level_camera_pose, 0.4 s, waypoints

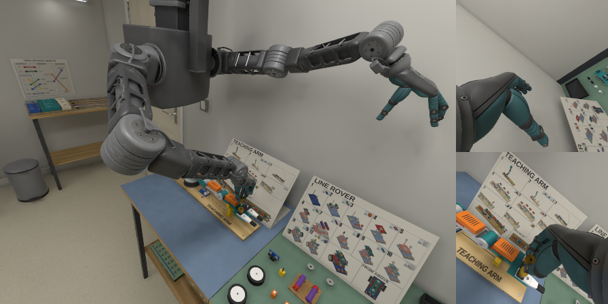R 113 573 678, -1 100 0, 64 1 77, 16, tips 15 29 124, 25 60 126, 6 61 125, -10 43 56. L 508 139 544, 25 96 14, -84 14 52, 96, tips 15 12 123, 21 -106 124, 4 -106 125, -13 -107 122. Base. Camera 1591, 5 47 88, 100 -10 0
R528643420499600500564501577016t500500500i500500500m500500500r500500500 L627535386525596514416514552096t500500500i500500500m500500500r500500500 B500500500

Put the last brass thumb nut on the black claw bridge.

R538650424499600500551500586001t501513496i498493498m500493497 L627535386525596514416514553096
